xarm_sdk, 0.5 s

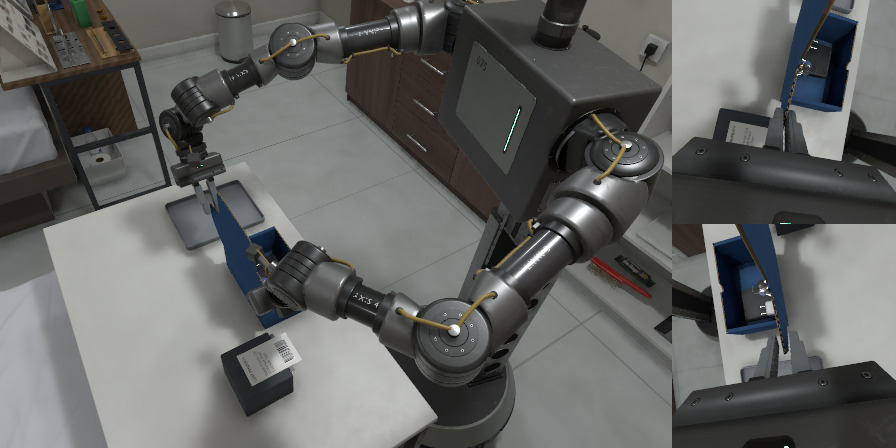R 675 -203 179, -14 48 -87, 96 27 0, 16. L 598 94 178, 13 -48 -87, -97 -26 0, 5. Base. Camera 680 673 1014, -24 -65 -72, -95 30 5
right.set_servo_cartesian([675.0, -202.6, 178.6, -179.7, -29.8, 105.7])
right.set_gripper_position(126)
left.set_servo_cartesian([598.0, 93.9, 178.0, 179.9, -29.8, -75.1])
left.set_gripper_position(37)
base.move(0.0, 0.0, 0.0)

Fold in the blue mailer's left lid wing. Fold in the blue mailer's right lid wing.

right.set_servo_cartesian([673.5, -203.5, 177.5, -179.8, -30.0, 104.4])
right.set_gripper_position(0)
left.set_servo_cartesian([597.2, 93.5, 177.9, 179.9, -29.8, -73.7])
left.set_gripper_position(0)
